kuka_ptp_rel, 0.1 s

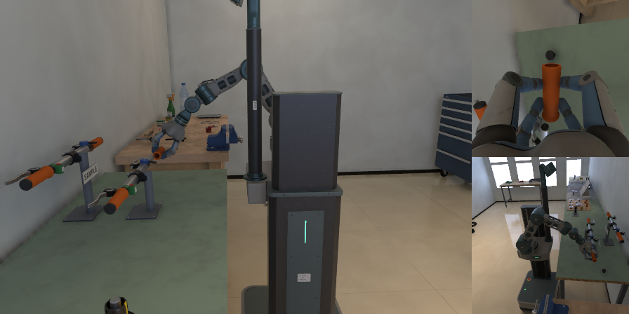R joints -10 -83 24 103 0 16 -135, 194 578 128, -3 61 -79, -68 -59 -43, 40, tips 0 -28 155, 32 0 156, 0 31 156, -28 0 156. Torso joints 587. Base. Camera -1314 215 496, 97 1 -26, 1 -100 -2

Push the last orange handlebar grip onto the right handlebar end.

PTP_REL {A1 -0.89, A2 -0.42, A3 -0.08, A4 -0.22, A5 0.80, A6 0.30, A7 0.81}
GRIP(25.1)
